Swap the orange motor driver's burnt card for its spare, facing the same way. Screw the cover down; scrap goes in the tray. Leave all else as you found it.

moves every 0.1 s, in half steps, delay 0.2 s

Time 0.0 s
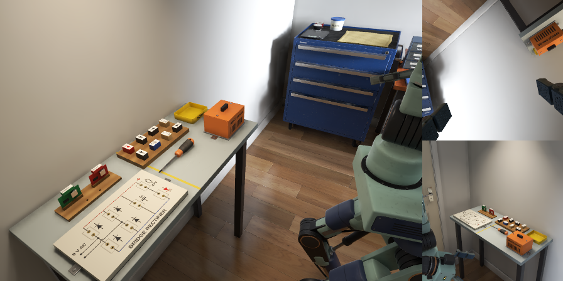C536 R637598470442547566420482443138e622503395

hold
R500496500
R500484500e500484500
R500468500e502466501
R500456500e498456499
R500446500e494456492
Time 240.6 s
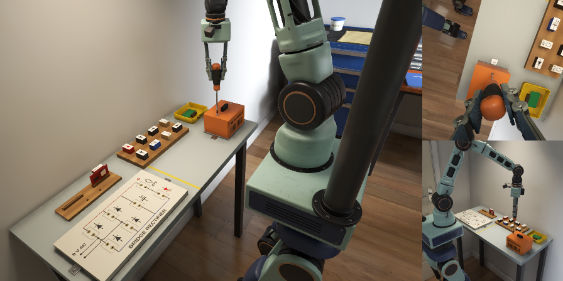C536 R497596486499600499400499499032e521487411

hold
hold
hold
R500506500
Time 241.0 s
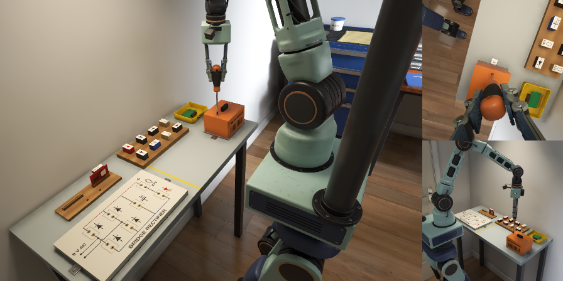C536 R497597486499600499400499499032e520487411

R500508500500506500500
R500508500499542502500
R500508500499582502500
R500508500499602502500
R498508499500606500500
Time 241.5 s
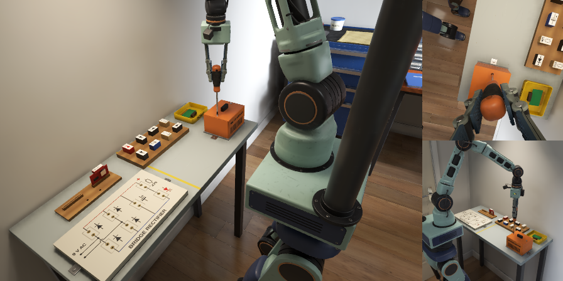C536 R497597486499600499402499521032e519487411

R497508501500604500500e474508490
R499508502499604502500e472508490
R500508500499606502500e474508489
R500508500502606501500e474506489
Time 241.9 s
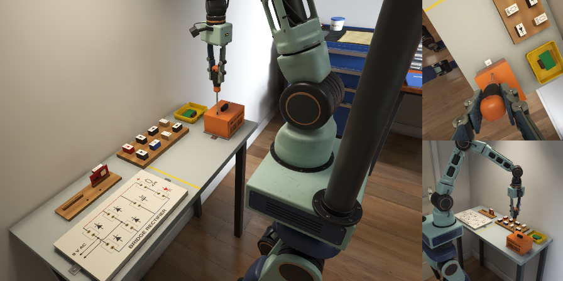C536 R497597486499600500445499583032e515488409

R498508499500606500500e472508490
R499508502500606500500e467512490
R499508502500606500500e466514489
R500508500500606500500e464514488
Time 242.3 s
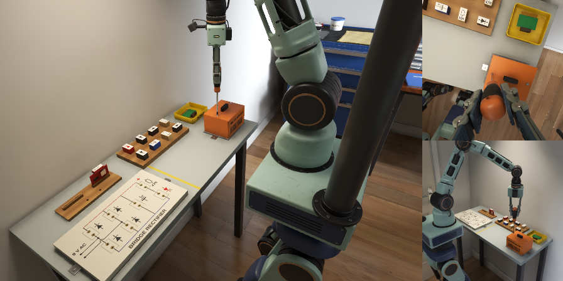C536 R497597486499600501520500598032e509490407

R500508500502606501500e462516487
R500508500500606500500
R500508500501606498500
R500508500501606498500
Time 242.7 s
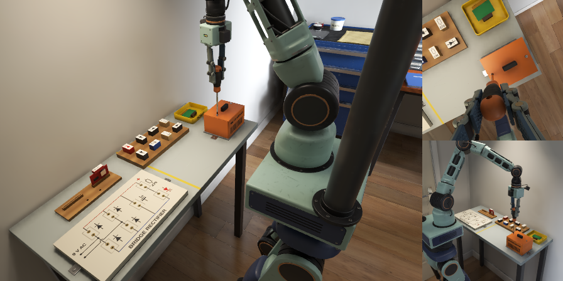C536 R497597486499600501583500555032e502493404

R500508500500606500500e451532491
R502508501500606500500
R500508500499606497500
R500508500499606497500
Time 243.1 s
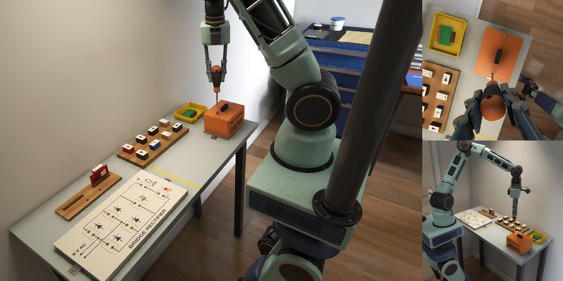C536 R497597486500600501598500480032e493498403

R501508498498606499500e451542496
R501510498500606500500e451544498
R499510497499606497500e454544499
R498508499499598497500e461542500
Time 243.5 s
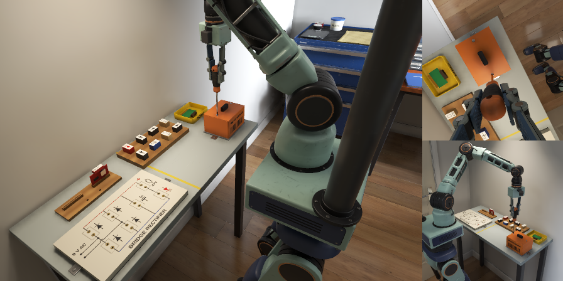C536 R497597486500600500563500422032e486504402

R500500500498562499500e478526499
R501492498500516500500
R501488498501458498500
R500490500501412498500
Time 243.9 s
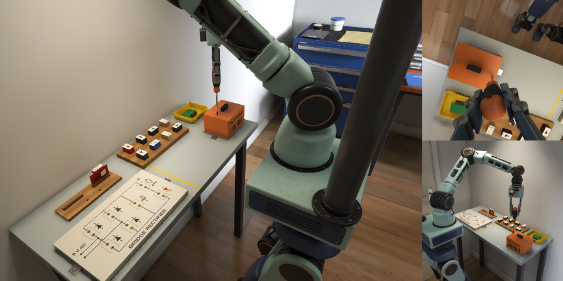C536 R497597486501600499503499400031e479511402

R499496502498394499500e537462501
R500500500498390499500
R500500500500390500500
R500498500500390500500e543464502
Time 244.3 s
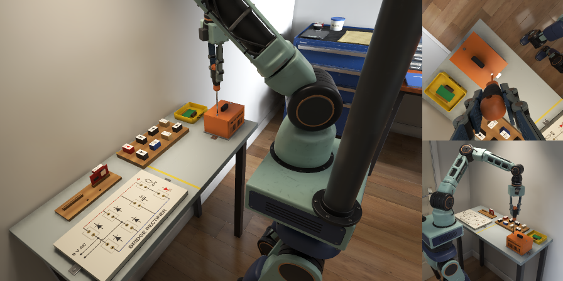C536 R497596486502600500562499421031e487503402

R502498501500390500500
R499500502501392498500
R500498500501390498500e543472506
R500498500500390500500
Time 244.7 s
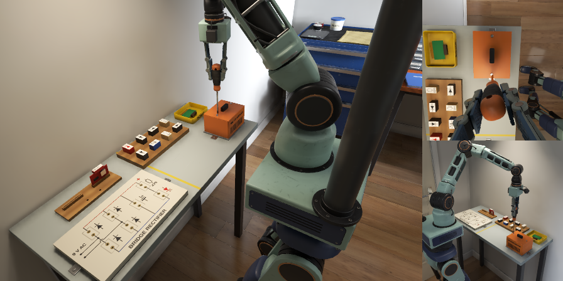C536 R497596486501600501598499482031e495497402

R500500500500390500500
R500500500500390500500e537484510
R500498500501390498500
R500498500501390498500
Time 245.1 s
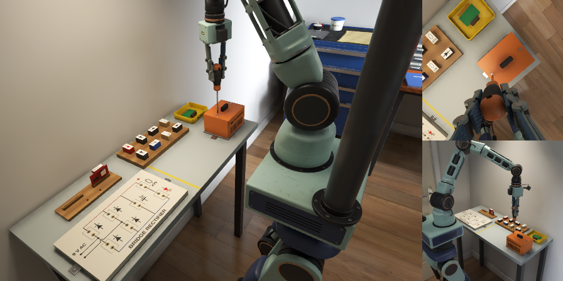C536 R497596486500600501573499569031e506490405

R500500500501390498500
R500500500500388500500
R500500500500388500500e521494512
R500498500501388498500
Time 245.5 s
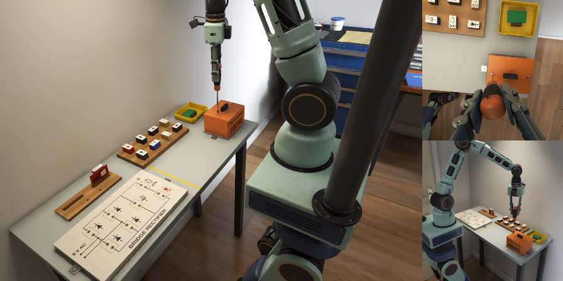C536 R497596486499600501509499600031e512488407

R500500500501388498500
R500500500501390498500
R500500500500390500500
R500500500500396500500
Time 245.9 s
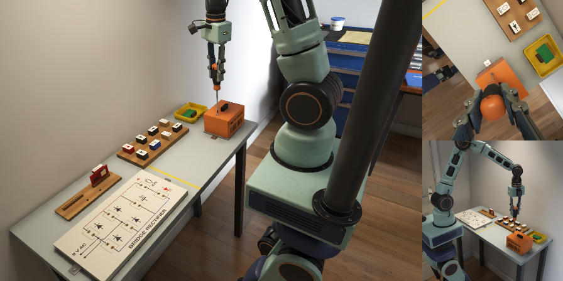C536 R497596486499600500431499573031e517487409

R500502500500422500500
R500504500500452500500
R500510500501478498500
R500514500
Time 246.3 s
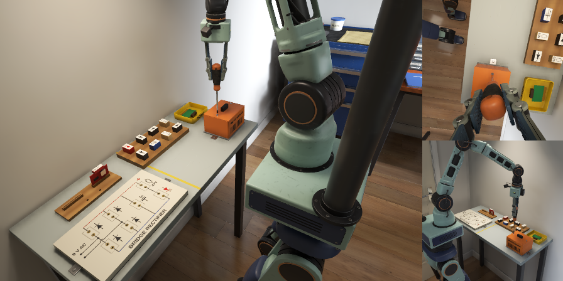C536 R497596486499600499400499505031e521487412

R500512500500500500500
hold
hold
R500508500500544500500e485504493
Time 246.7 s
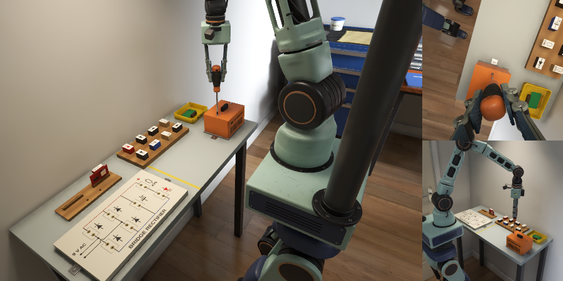C536 R497597486499600499400499499031e520487412

R500508500499588502500e478504490
R498508499499604502500
R498508499499608502500
R498508499499606502500
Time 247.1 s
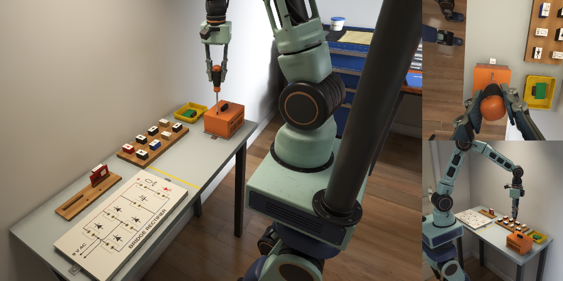C536 R497597486499600499404499529031e518487411

R498508499501608503500
R497508501502606501500e473508488
R499508502502608501500e468510488
R499508502502606501500e470510489
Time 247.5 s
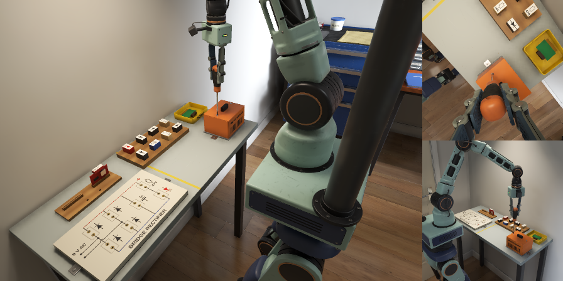C536 R497597486499600500462499593031e513488408

R499508502502606501500e470510489
R499508502502608501500e466512487
R500508500502606501500e462516487
R502508501500606500500
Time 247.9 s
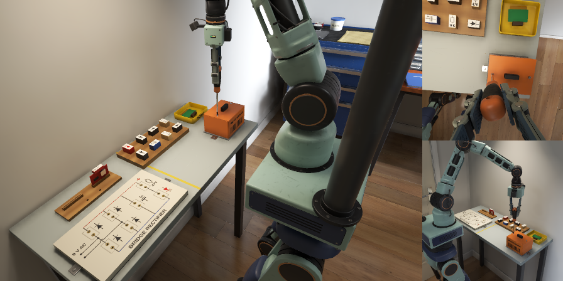C536 R497597486499600501529500596031e509490407

R502508501500606500500
R500508500501608498500
R500508500501606498500e450528489
R500508500501606498500e448534490
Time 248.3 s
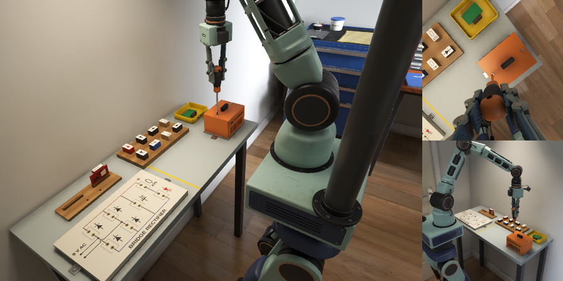C536 R497597486499600501593500538031e500494404

R500508500500608500500e449536492
R501508498500606500500e450538493
R500508500498606499500
R500508500499608497500
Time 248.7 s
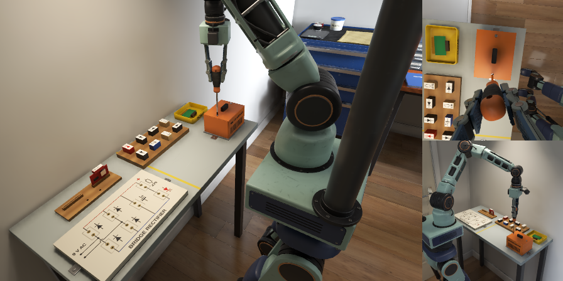C536 R497597486500600501592500462031e490500402

R501508498499608497500
R499508497500606500500e457544498
R499506497500598500500e461544500
R498498499498564499500
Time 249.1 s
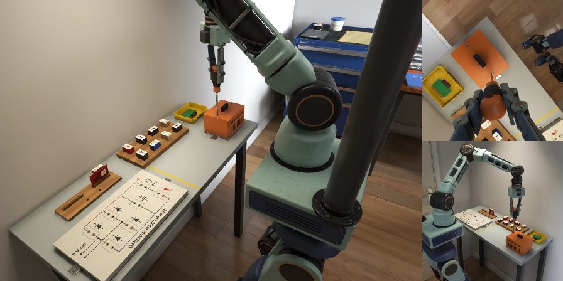C536 R497597486501600500538499407031e481508402

R500490500499518497500
R500488500501458498500
R500492500500412500500
R500496500500394500500e538460499
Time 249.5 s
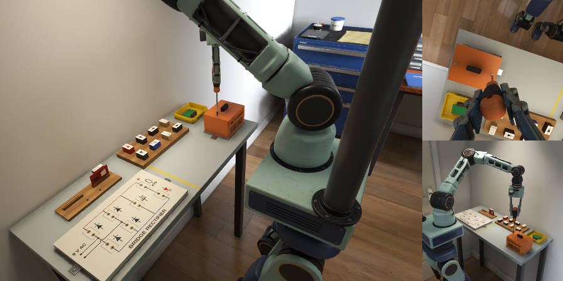C536 R497596486502600499508499400031e480510401

R500498500500390500500
R500500500500390500500
R502498501500388500500e542464504
R500498500501390498500
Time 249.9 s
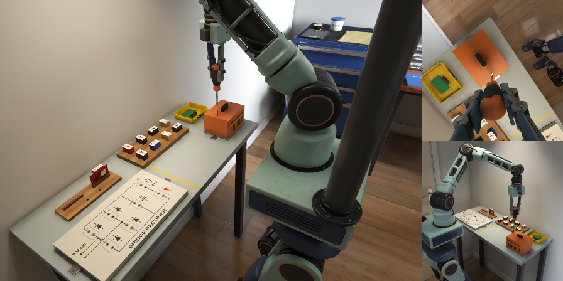C536 R497596486501600500569499428031e487503401

R498500499501390498500
R500500500500390500500
R501498503500390500500e543476511
R499498502501390498500
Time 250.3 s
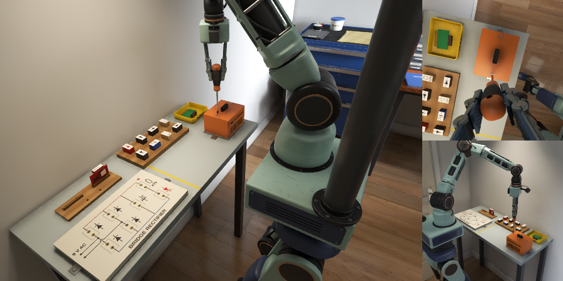C536 R497596486501600501599499513031e499494403

R498500499501388498500
R500500500500390500500
R502498501500390500500e533488510
R500498500501390498500
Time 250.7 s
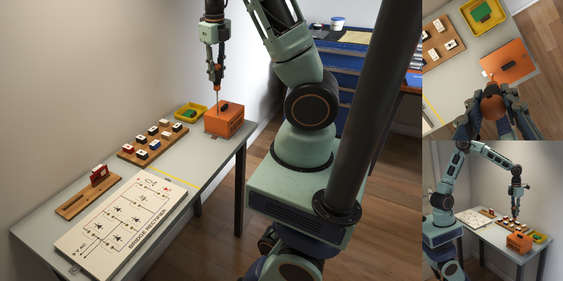C536 R497596486500600502565499576031e506491405

R499500497501388498500
R500500500501388498500
R500500500500390500500
R500498500500392500500
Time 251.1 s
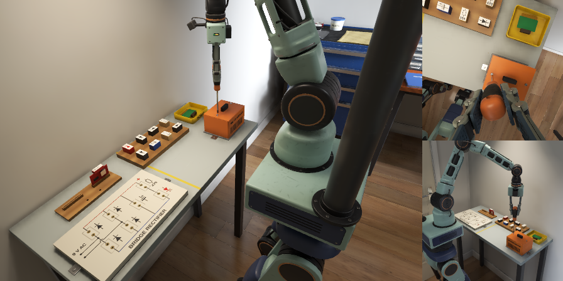C536 R497596486499600501487499599031e513488407

R500500500501390498500e514498508
R500500500501390498500
R500502500501394498500
R500500500500422500500
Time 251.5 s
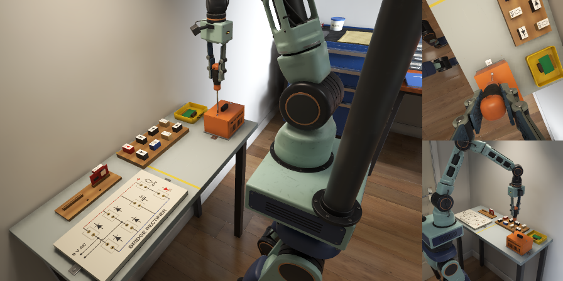C536 R497596486499600500413499549031e518487410

R500502500500454500500
R500510500500478500500
R500516500
R500512500
